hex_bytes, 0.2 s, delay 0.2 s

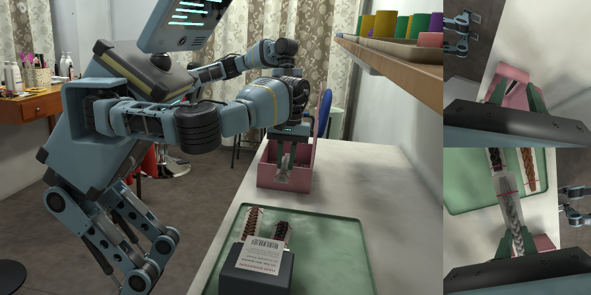R 193 363 989, 0 100 -1, -97 0 25, 20. L 265 267 1454, 4 94 -33, 100 -3 3, 40. Base. Camera 484, 1 31 95, 100 -4 0

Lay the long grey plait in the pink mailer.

5B48108037FF7F67F2DCB800800800800800800A26800800800
